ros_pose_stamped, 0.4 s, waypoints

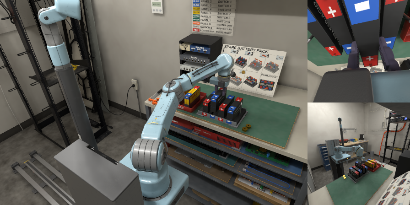R 719 -29 149, 1 -1 -100, 0 100 -1, 34. Base. Camera -372 -425 836, 64 55 -54, 60 -79 -9
pose: {position: {x: 0.7194, y: -0.0291, z: 0.1488}, orientation: {x: -0.001, y: 1.000, z: -0.006, w: 0.003}}
gripper: {position: 0.0336}
base: {forward: 0.0000, left: 0.0000, turn_left: 0.000}

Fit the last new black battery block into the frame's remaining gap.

pose: {position: {x: 0.7178, y: -0.0303, z: 0.1428}, orientation: {x: -0.003, y: 1.000, z: -0.003, w: 0.002}}
gripper: {position: 0.0260}
base: {forward: 0.0000, left: 0.0006, turn_left: 0.000}
